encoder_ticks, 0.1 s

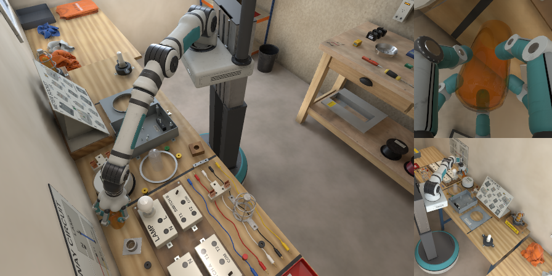R joints -47 80 42 -16 42 -36, 629 551 970, 33 8 -94, -8 100 6, 53, tips 0 -32 146, 34 -11 146, 21 29 146, -21 28 146, -31 -11 146. Torso joints 904. Base. Camera 414 1011 1889, -22 -58 -78, -94 35 0
1509,2960,2529,1866,2526,1639,53,0,-32,146,34,-11,146,21,29,146,-21,28,146,-31,-11,146,904,0,0,2048

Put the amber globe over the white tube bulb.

1509,2916,2569,1865,2527,1617,38,0,-21,141,15,-5,139,9,13,139,-9,12,138,-15,-4,139,904,0,0,2048
